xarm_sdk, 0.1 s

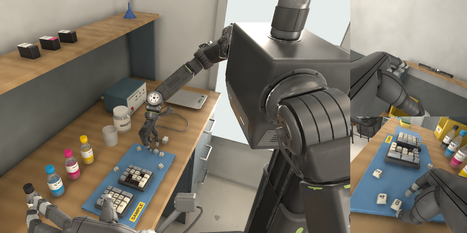R 347 -274 36, -27 27 -92, 70 72 0, 17, tips 12 19 104, 13 60 106, 5 37 62, -8 34 55, -18 33 50. L 446 282 423, 51 -82 -27, -82 -38 -42, 81, tips 13 10 103, 18 -89 104, 3 -89 105, -11 -90 102, -24 -88 86. Base. Camera 323 513 732, -7 -82 -57, -100 6 3
right.set_servo_cartesian([346.8, -274.0, 35.8, 179.8, -22.6, 136.0])
right.set_gripper_position(184)
right.move_thumb(12.4, 18.5, 104.4)
right.move_index(13.0, 60.3, 105.6)
right.move_middle(5.3, 36.8, 61.9)
right.move_ring(-8.2, 33.6, 55.2)
right.move_little(-17.5, 32.9, 50.1)
left.set_servo_cartesian([445.9, 282.3, 423.4, -122.1, -60.0, -119.3])
left.set_gripper_position(850)
left.move_thumb(12.6, 10.3, 103.3)
left.move_index(17.8, -89.0, 104.3)
left.move_middle(3.3, -89.5, 105.3)
left.move_ring(-10.6, -90.1, 102.1)
left.move_little(-23.7, -87.9, 85.8)
base.move(0.0, 0.0, 0.0)

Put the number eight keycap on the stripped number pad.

right.set_servo_cartesian([342.0, -270.1, 30.8, 179.9, -22.9, 136.0])
right.set_gripper_position(106)
right.move_thumb(12.4, 23.6, 104.4)
right.move_index(13.0, 54.3, 105.6)
right.move_middle(5.2, 36.9, 62.1)
right.move_little(-17.7, 33.0, 49.8)
left.set_servo_cartesian([445.9, 282.2, 423.5, -121.9, -60.0, -119.5])
base.move(0.1, -0.1, 0.0)
